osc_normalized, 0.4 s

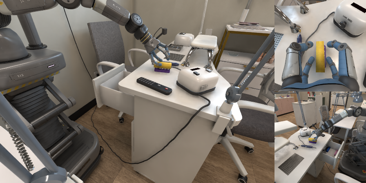R 528 449 260, 66 26 -70, -30 -76 -57, 54, tips 0 -33 123, 33 0 124, 0 34 123, -33 0 123. Camera 712 -189 475, -39 74 -55, 88 48 2

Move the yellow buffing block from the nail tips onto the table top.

[-0.032, -0.006, 0.096, 0.000, 0.000, 0.000, 0.14, 0.000, 0.000, 0.000, 0.000, 0.000, 0.000, 0.000, -0.006, -0.001, 0.000, 0.000, 0.000]
